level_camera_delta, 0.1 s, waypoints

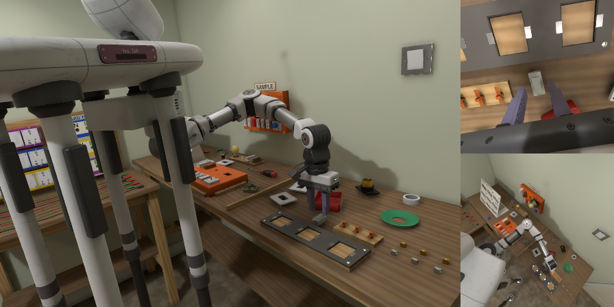R 217 415 772, 0 100 0, -64 0 77, 36. Base. Camera 465, -3 26 96, 99 13 0

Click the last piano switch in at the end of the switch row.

R500522500500500500500 B500500500
